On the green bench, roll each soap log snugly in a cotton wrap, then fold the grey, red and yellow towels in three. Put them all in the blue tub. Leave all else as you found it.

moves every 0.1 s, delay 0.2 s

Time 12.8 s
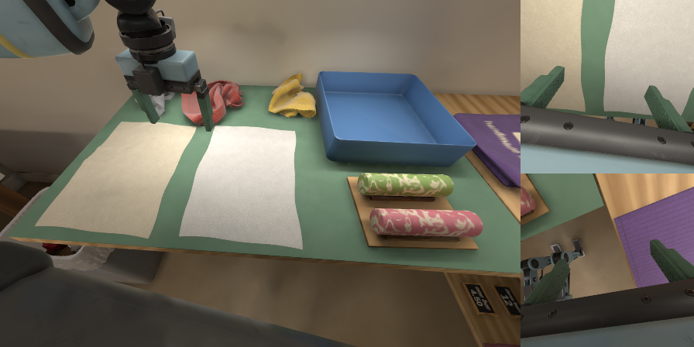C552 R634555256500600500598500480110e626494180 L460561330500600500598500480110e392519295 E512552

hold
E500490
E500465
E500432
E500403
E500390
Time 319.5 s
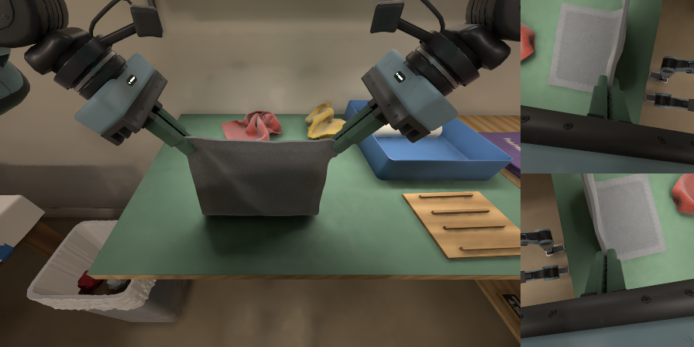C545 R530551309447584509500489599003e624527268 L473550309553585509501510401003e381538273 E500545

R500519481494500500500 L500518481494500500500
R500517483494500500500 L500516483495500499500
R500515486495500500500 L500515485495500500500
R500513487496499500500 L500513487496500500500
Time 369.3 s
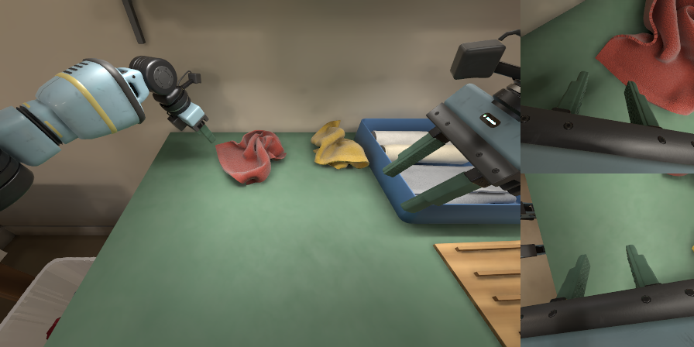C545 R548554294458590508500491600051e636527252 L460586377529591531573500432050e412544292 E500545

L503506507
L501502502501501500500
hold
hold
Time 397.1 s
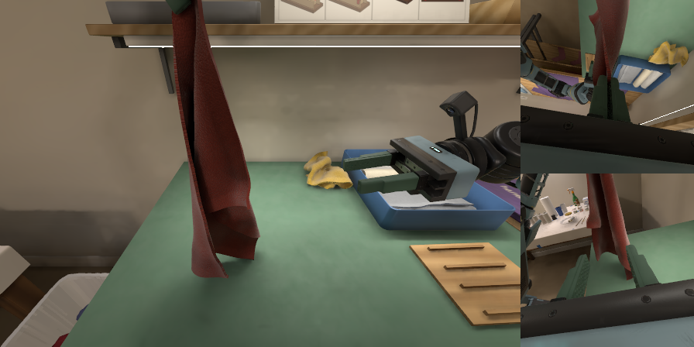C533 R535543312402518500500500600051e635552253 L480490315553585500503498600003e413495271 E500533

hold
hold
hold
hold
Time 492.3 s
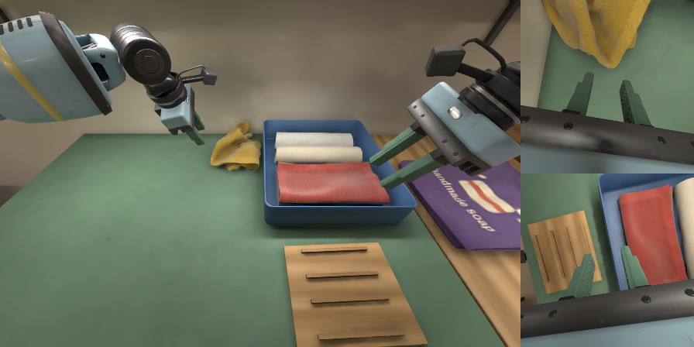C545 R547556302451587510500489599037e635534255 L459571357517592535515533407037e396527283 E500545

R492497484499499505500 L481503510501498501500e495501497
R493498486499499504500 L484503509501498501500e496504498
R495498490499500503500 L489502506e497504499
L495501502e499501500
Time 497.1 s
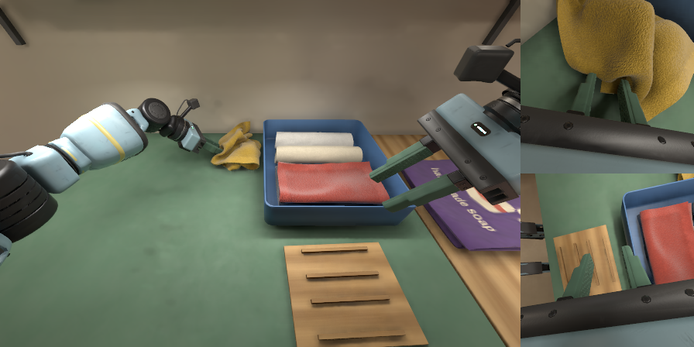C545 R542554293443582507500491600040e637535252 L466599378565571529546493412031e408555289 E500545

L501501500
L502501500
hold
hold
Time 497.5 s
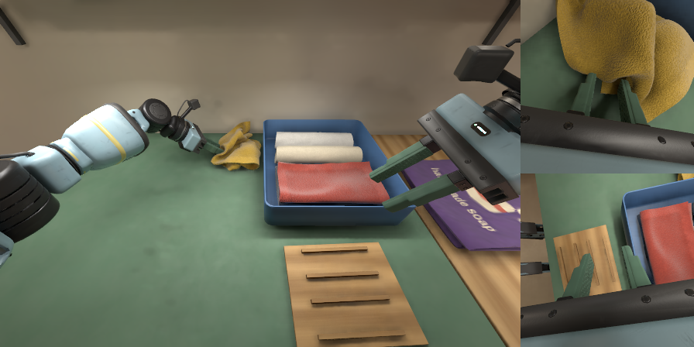C545 R542554293443582507500491600040e637535252 L466600378565571529546493412031e408556289 E500545

L501501500
hold
L501502501
hold
L501501500
hold
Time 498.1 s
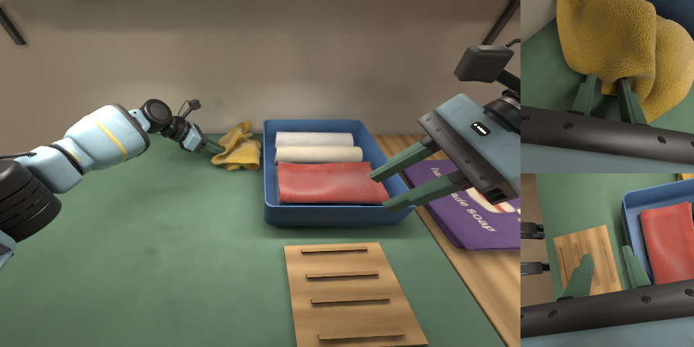C545 R542554293443582507500491600040e637535252 L467600379565571529546493412031e409556290 E500545

L501501500501500500497
L502501499
L502501499500500500496
L501501499
L501501499500500500497
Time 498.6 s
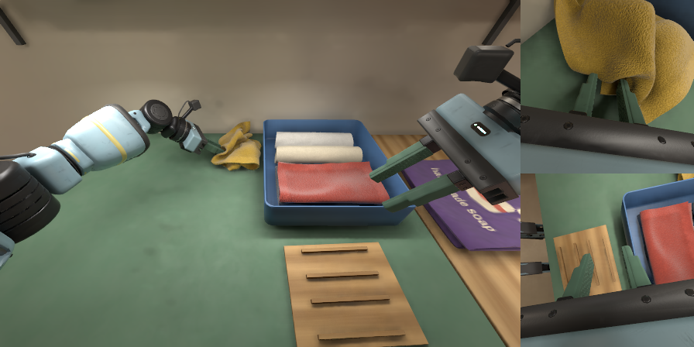C545 R542554293443582507500491600040e637535252 L467600378565570529546494411024e408556289 E500545

L501501498
L501501498500500500496
L502502498
L502502497500500500496
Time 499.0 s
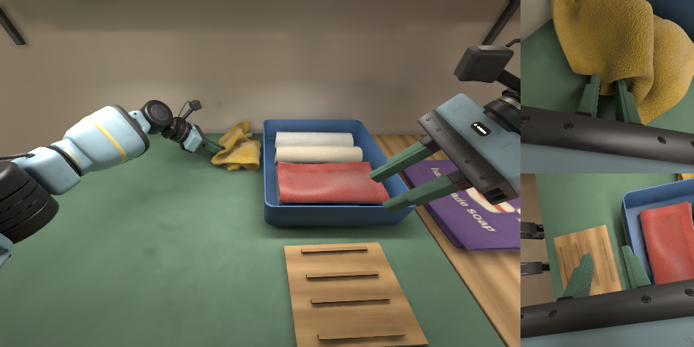C545 R542554293443582507500491600040e637535252 L468600378565570529546494411017e407556289 E500545

L503501496
L503502496499500500496
hold
L501501499500500500497
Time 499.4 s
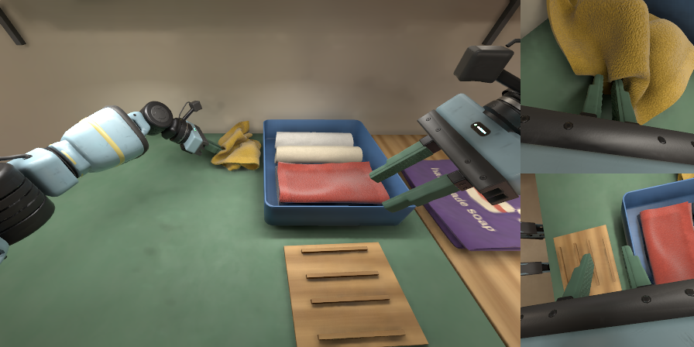C545 R542554293443582507500491600040e637535252 L468600376565570529546494412009e406556288 E500545

L501502499
hold
hold
L501502499499500500497
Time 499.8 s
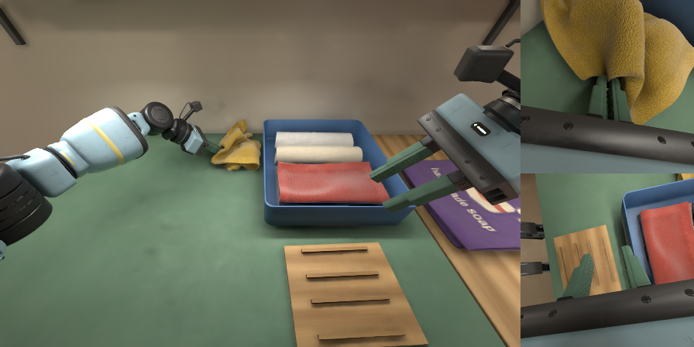C545 R542554293443582507500491600040e637535252 L468600376565570530547494412005e405556288 E500545

hold
hold
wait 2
L497500498499501501505
L493497496
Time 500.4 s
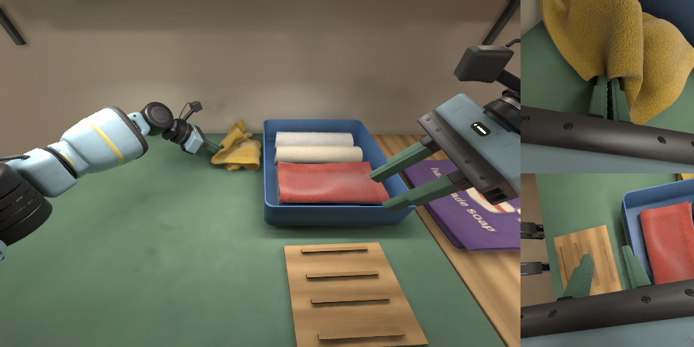C545 R542554293443582507500491600040e637535252 L468600376565570530547494412004e405556288 E500545

L489493495499500502500
L486489495499500502500
L484485492499501502500
L483483490499501503500
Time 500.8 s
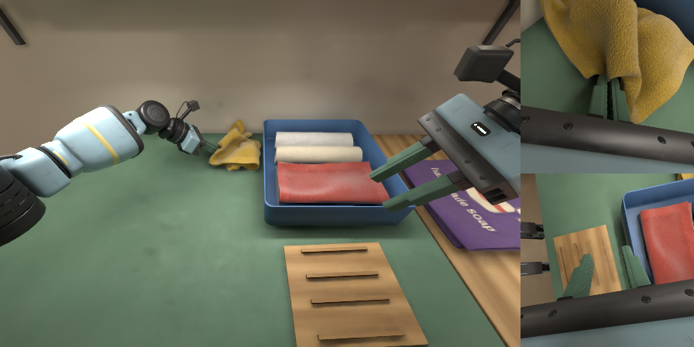C545 R542554293443582507500491600040e637535252 L465598374564572528546494412004e402554287 E500545

L485482488499501503500
L486482487498502503500
L487482486498502503500
L488481486498502503500e487484493
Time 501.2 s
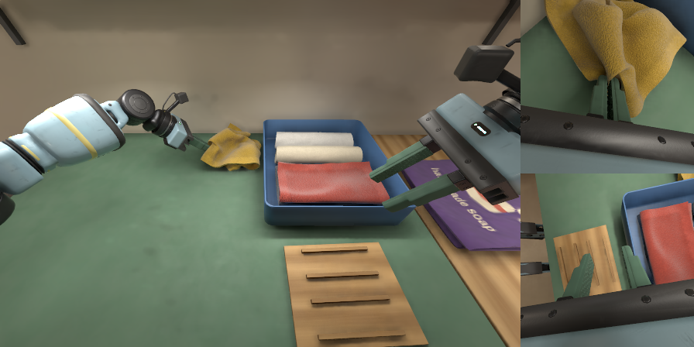C545 R542554293443582507500491600040e637535252 L458591370561575526545494411004e395549284 E500545

L491481484499502504500
L493481483499502504500
L495482481499502504500
L496482482499502503500
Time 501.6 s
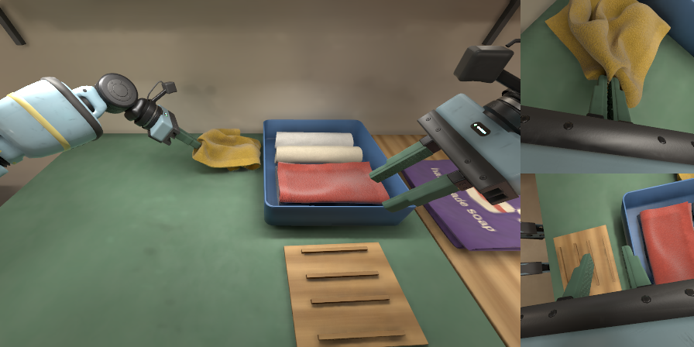C545 R542554293443582507500491600040e637535252 L454583363558578523543495410004e389543280 E500545

L497482481499502503500
L497484481499502504500
L498486483499502504500
L499488485
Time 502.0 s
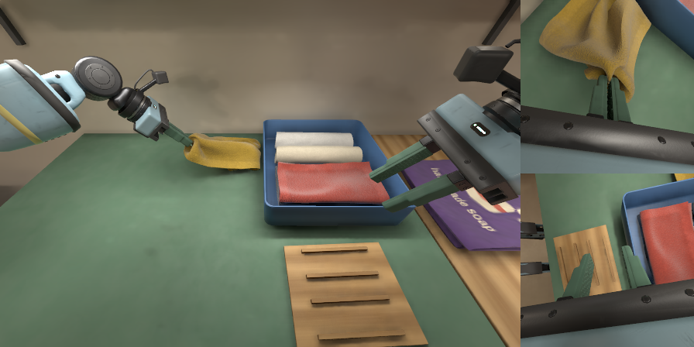C545 R542554293443582507500491600040e637535252 L452575355554582521541496409004e384539276 E500545

L500490487499501502500
L499492490
L500495495500501501500
L500499499500501500500
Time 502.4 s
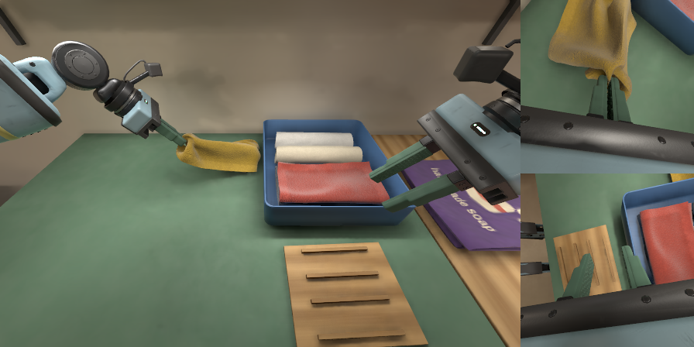C545 R542554293443582507500491600040e637535252 L451570348551584519540497408004e382536274 E500545

hold
hold
hold
hold
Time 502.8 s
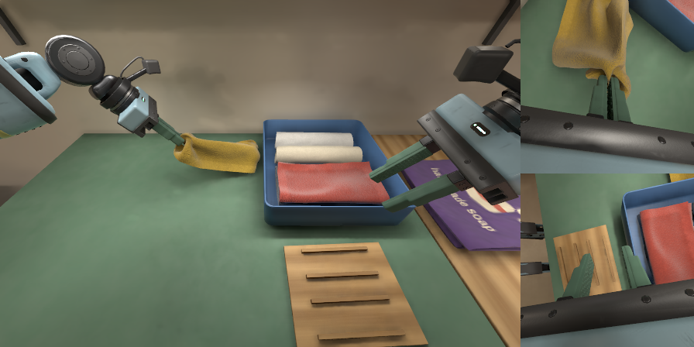C545 R542554293443582507500491600040e637535252 L451570347551584519539497408003e382536274 E500545

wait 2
E500495
E500478
E500459
E500450
E500461
hold
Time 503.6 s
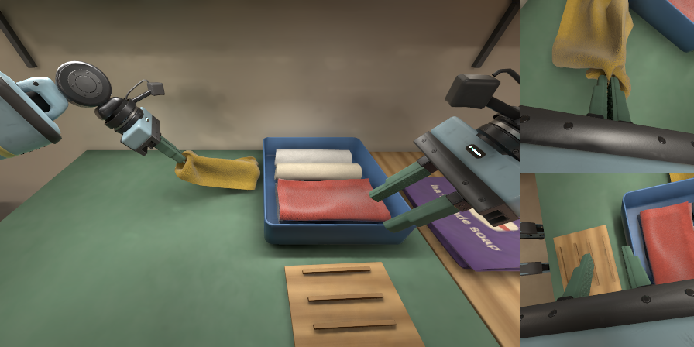C538 R542557291443582507500491600040e637538250 L451573346551584519539497408003e382539273 E500537

hold
hold
hold
hold
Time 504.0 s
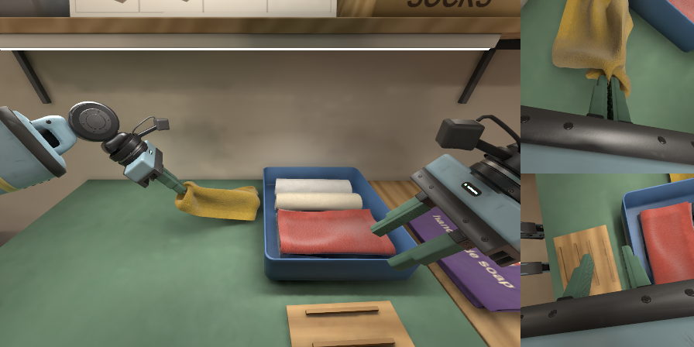C533 R542559291443582507500491600040e637540250 L451574346551584519539497408003e382541272 E500533

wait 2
B499501500
B498505500
B497509500
B495513500
B494517500
B493520500
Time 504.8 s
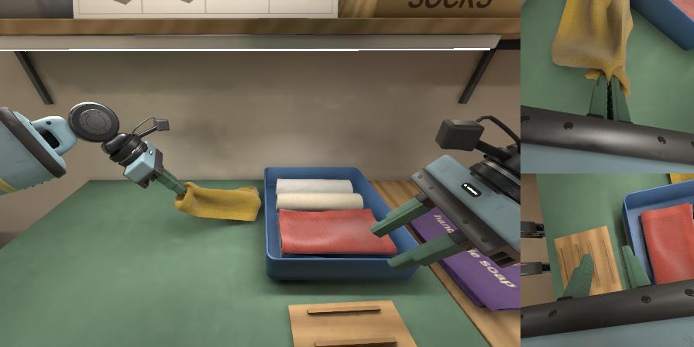C533 R542559291443582507500491600040e636540249 L451575345551584519539497408003e381541272 E500533

B491523499
B490526499
B489529500
B489531500
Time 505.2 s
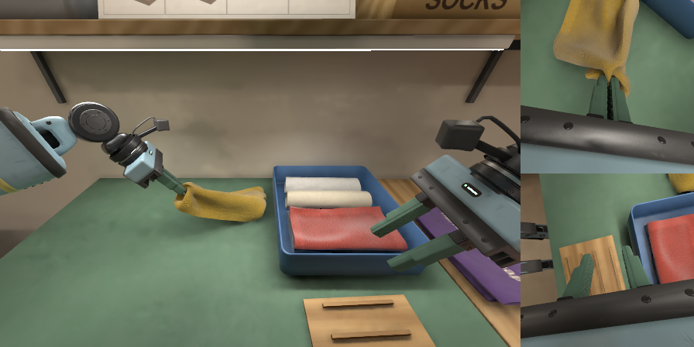C533 R542559291443582507500491600040e635540249 L451575345551584519539497408003e380541271 E500533

B488533500
B487535500
B486537500
B486538499
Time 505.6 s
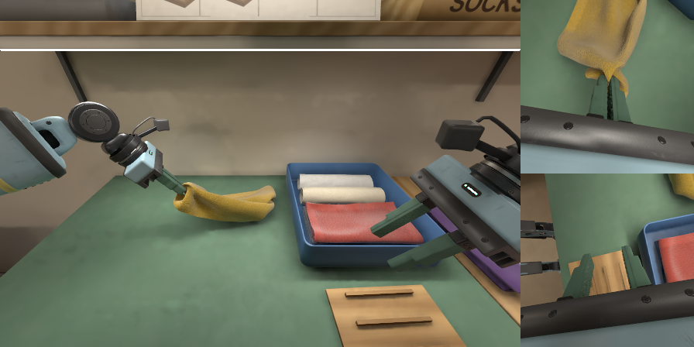C533 R542559291443582507500491600040e635540249 L451575345551584519539497408003e380541271 E500533

B486538499
B486538500
B486538500
B486537499
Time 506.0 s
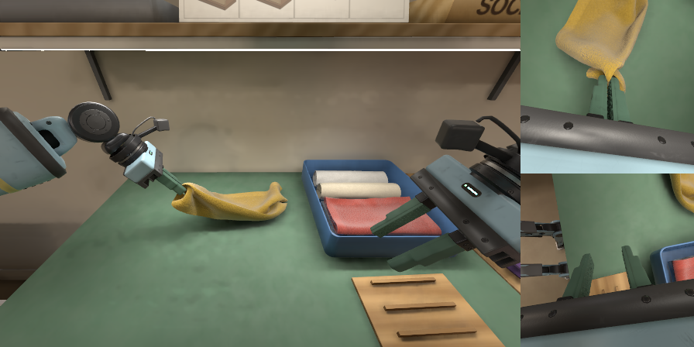C533 R542559291443582507500491600040e635540249 L451575346551584519539497408003e380541271 E500533

B487536499
B487535500
B488533500
B489531500
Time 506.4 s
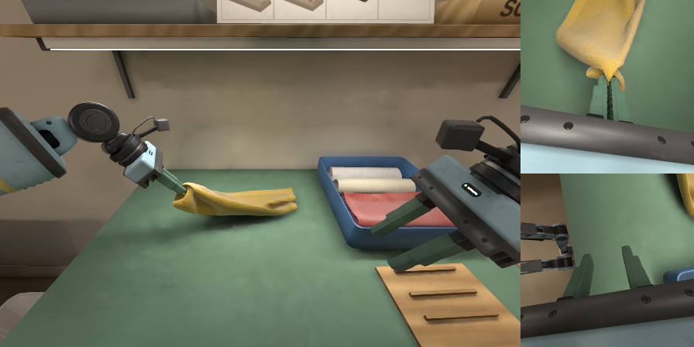C533 R542559291443582507500491600040e635540249 L451574346551584519539497408003e380541271 E500533

B489529500
B490526500
B492522499
B493520499
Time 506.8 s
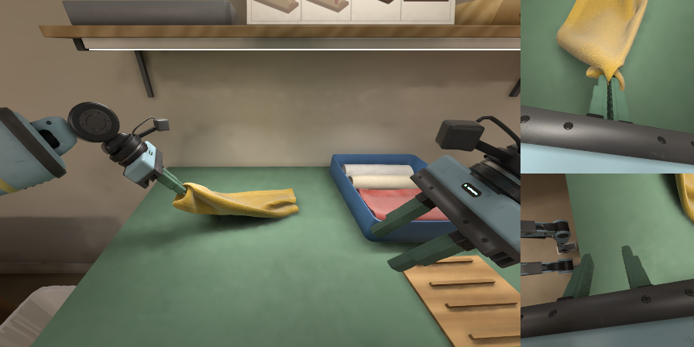C533 R542559291443582507500491600040e636540249 L451575346551584519539497408003e381541272 E500533

B494516500
B495512500
B497508500
B498505500
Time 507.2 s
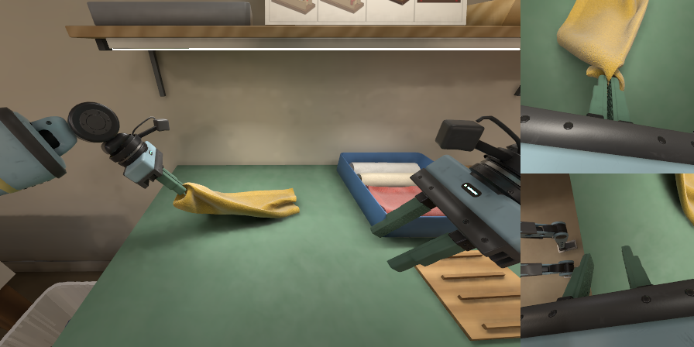C533 R542559291443582507500491600040e637540249 L451575346551584519539497408003e381541272 E500533

hold
hold
hold
hold
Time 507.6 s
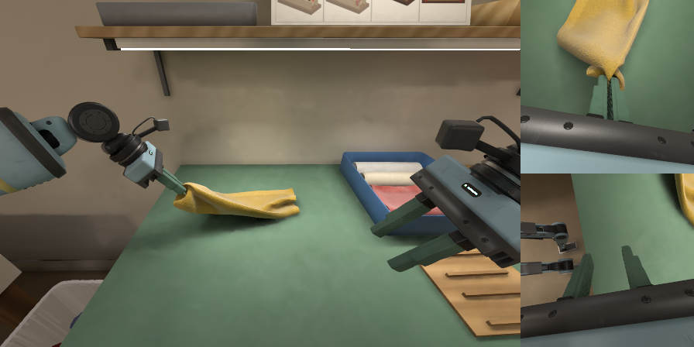C533 R542559291443582507500491600040e637540250 L451575346551584519539497408003e382541272 E500533

hold
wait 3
R499499501500500501500 L501496498500501500500
R499498502500500502500 L503491496501502501500
R499498503500500503500 L505488495502502502500
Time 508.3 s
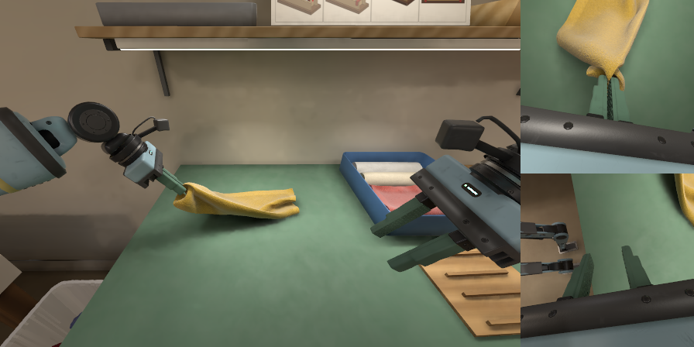C533 R542559291443582507500491600040e637540250 L451574345551584518539497408003e382541272 E500533

R499498504499500504500 L506486495502503502500
R498498505499500505500 L506483494502503502500
R498497506500500505503 L506482493502503502500
R497496506500499506500 L507480492502504502500
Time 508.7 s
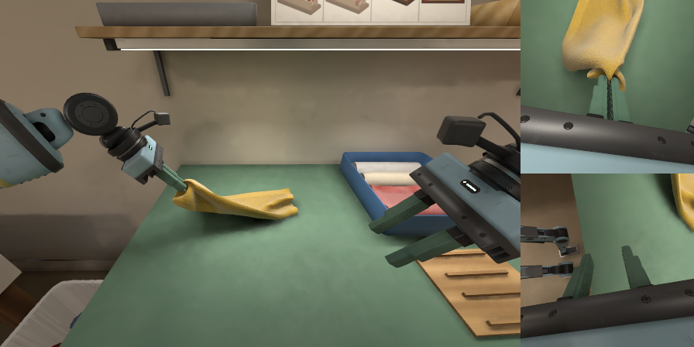C533 R542558292438579506500492600040e637541249 L454569343549585519536500407003e382538272 E500533

R497496506499499507500 L508477492502505502500
R497496507499500507500 L509475491502505503500e505485501
R498496507499500507500 L510474491503505503500e506482501
R498495507499500507500 L509474490503505503500
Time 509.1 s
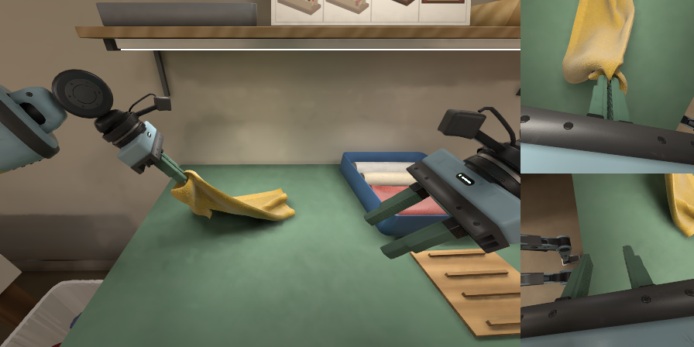C533 R540556295431572505500493600043e637542249 L457560340548586519530504405003e384533273 E500533

R497495507500500507500 L509474491503505503500
R496495508500500508500 L509473491502505503500
R497496508499499508500 L509473490501505502500
R498496507499499507500 L510473490500504500500
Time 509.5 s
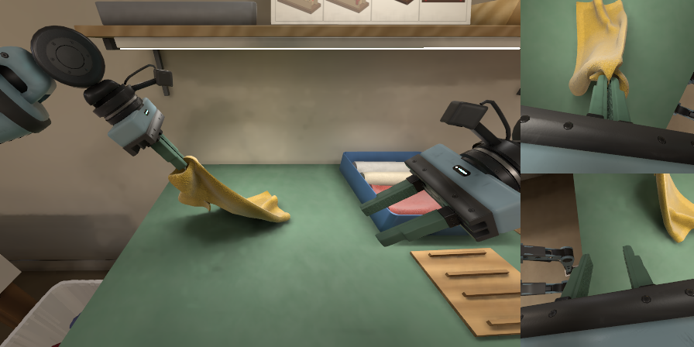C533 R539554298424565504500494600043e637544249 L461548335545587519523510403003e387526273 E500533

R497495507499500507503 L510474490499504499500
R497495507499500508500 L510474490499504499500
R497495507499500508500 L510474489498503499500e509486501
R497495507500500507500 L510473489498503499500e509485500
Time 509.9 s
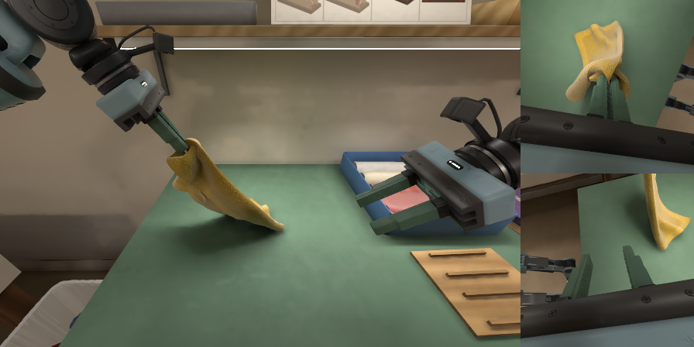C533 R538552301417556503500496600046e637546250 L465536331545588516516509402003e391521274 E500533

R497495507500499507500 L510473490498504499500e511486501
R497495508499499507500 L510473490498504498500e512487502
R498495508499500508500 L509473490498504498500e511488501
R498495507499500508500 L509473490498504499500e513486501
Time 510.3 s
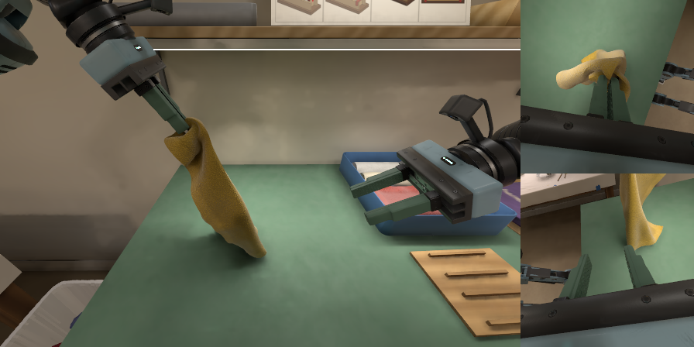C533 R537550305411546501500497600046e636549251 L469525326547587511511506401003e395515275 E500533

R498495507499500507503 L509473491498503499500
R497495508499500507500 L509472492498503499500
R497495508499500507500 L508472492498503498500
R497496507500499507500 L508473492
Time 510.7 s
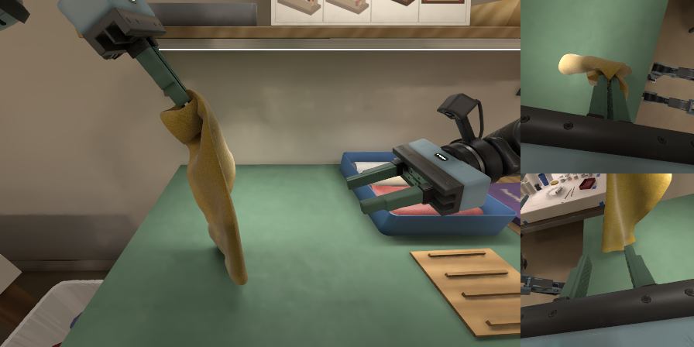C533 R536548308407536501500498600049e636551252 L473513322550587506506503400003e401509276 E500533

R498496506500500507500 L506475493499501499500
R498496505499500506500 L506477495499502499500
R499496505499500506500 L506480496
R499497505500500505500 L505482496500501499500e510488496
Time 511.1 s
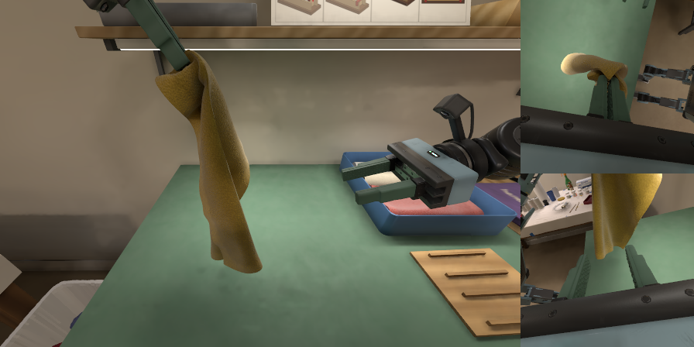C533 R535546311404526500500499600049e635554254 L476502319551586503504501400003e408504276 E500533

R499497504500499504500 L504484496499501499500e510489496
R498497503500499503500 L503486497499501499500
R499498503500500503500 L502489498
L501493499
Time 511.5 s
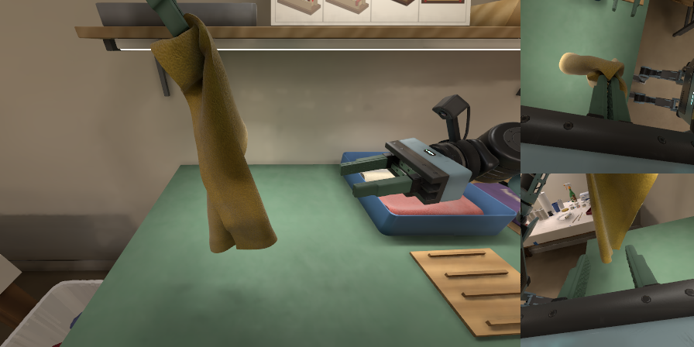C533 R534545313402520499499500600049e634556255 L478494317552585501502500400003e413500274 E500533

hold
hold
hold
hold
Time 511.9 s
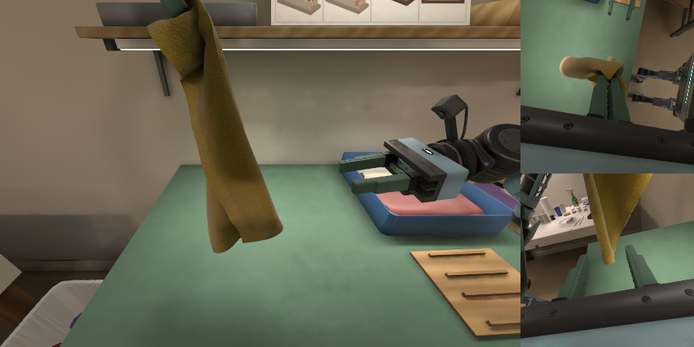C533 R534544313402518499499500600049e633556255 L479492317553585501501500400003e414499274 E500533

R500500500
hold
hold
hold
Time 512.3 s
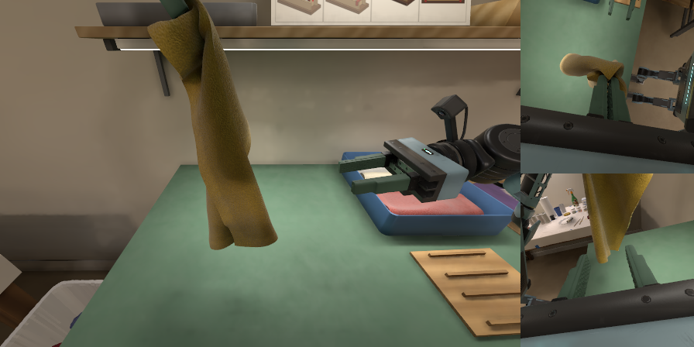C533 R534544313402518499499500600049e633556255 L479492317553585501502500400003e414499274 E500533

hold
hold
hold
hold
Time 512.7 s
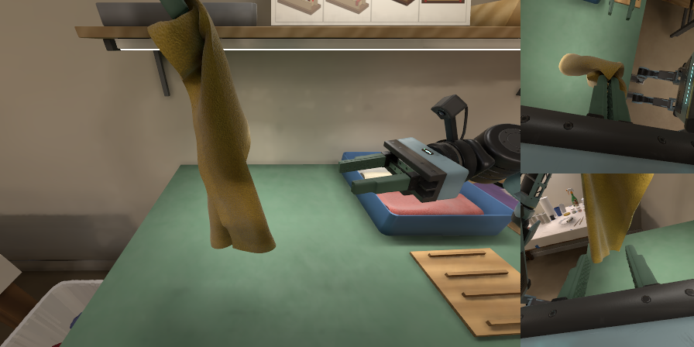C533 R534544313402518499499500600049e633556255 L479492317553585501502500400003e414499274 E500533

hold
hold
hold
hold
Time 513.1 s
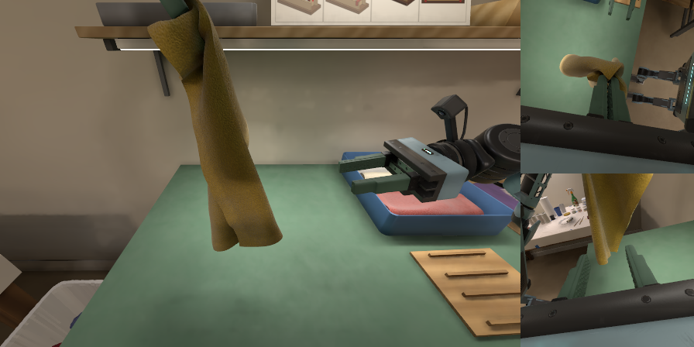C533 R534544313402518499499500600049e633556255 L479492317553585501502500400003e414499274 E500533

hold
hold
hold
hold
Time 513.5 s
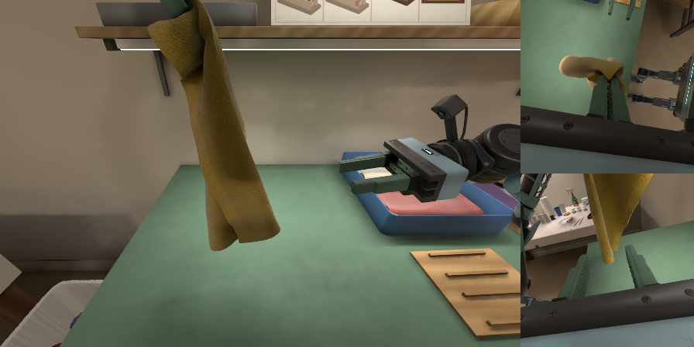C533 R534544313402518499499500600049e633556255 L479492317553585501502500400003e414499274 E500533

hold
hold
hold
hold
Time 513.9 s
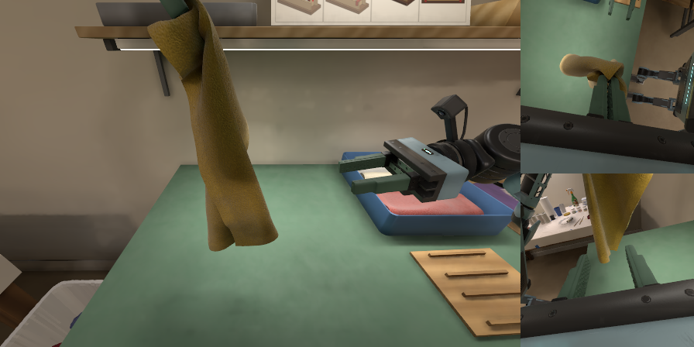C533 R534544313402518499499500600049e633556255 L479492317553585501502500400003e414499274 E500533

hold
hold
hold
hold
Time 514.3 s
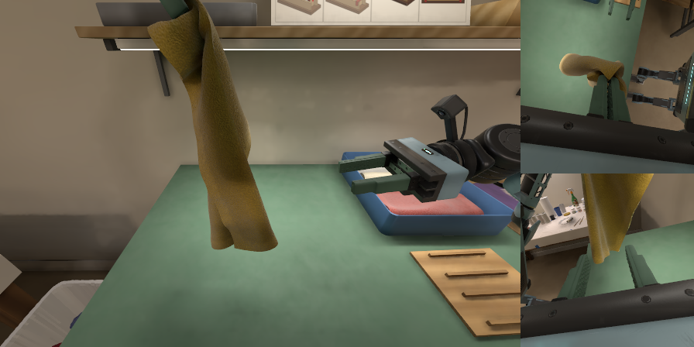C533 R534544313402518499499500600049e633556255 L479492317553585501502500400003e414499274 E500533

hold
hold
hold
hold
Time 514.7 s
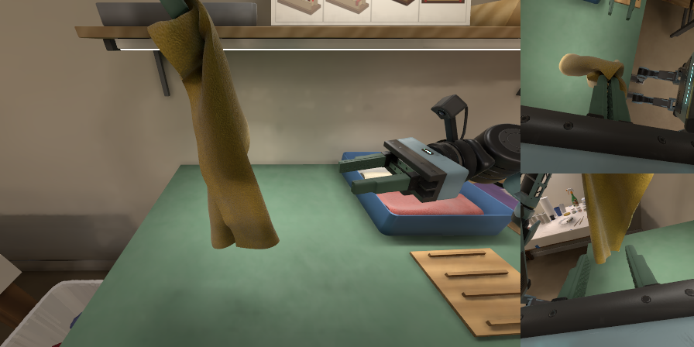C533 R534544313402518499499500600049e633556255 L479492317553585501502500400003e414499274 E500533

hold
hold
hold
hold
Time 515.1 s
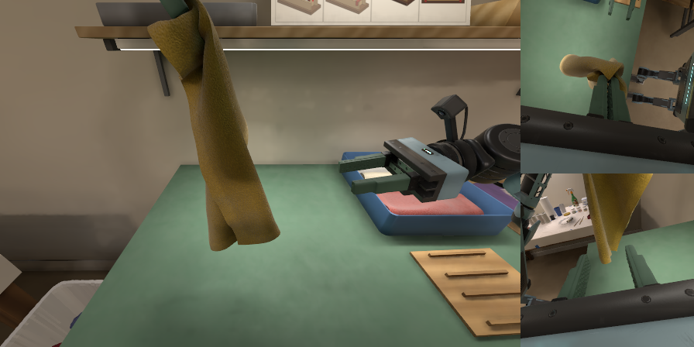C533 R534544313402518499499500600049e633556255 L479492317553585501502500400003e414499274 E500533

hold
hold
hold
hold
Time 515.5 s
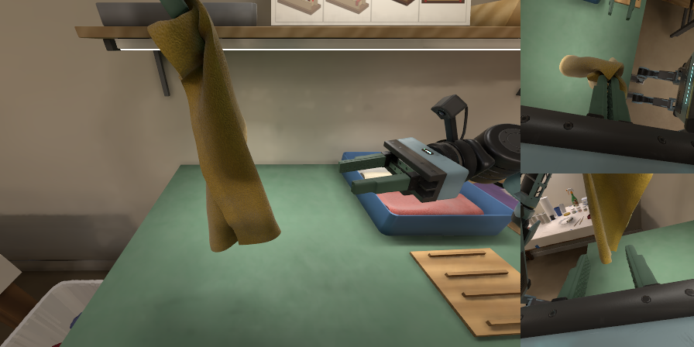C533 R534544313402518499499500600049e633556255 L479492317553585501502500400003e414499274 E500533

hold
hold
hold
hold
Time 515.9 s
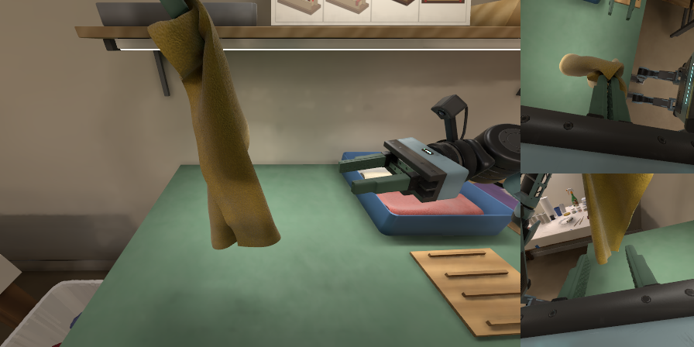C533 R534544313402518499499500600049e633556255 L479492317553585501502500400003e414499274 E500533

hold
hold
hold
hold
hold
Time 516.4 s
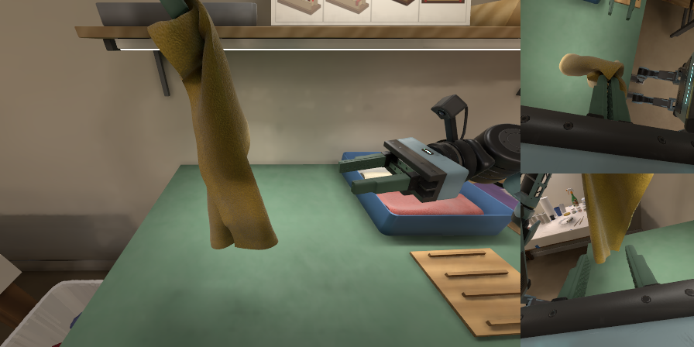C533 R534544313402518499499500600049e633556255 L479492317553585501502500400003e414499274 E500533

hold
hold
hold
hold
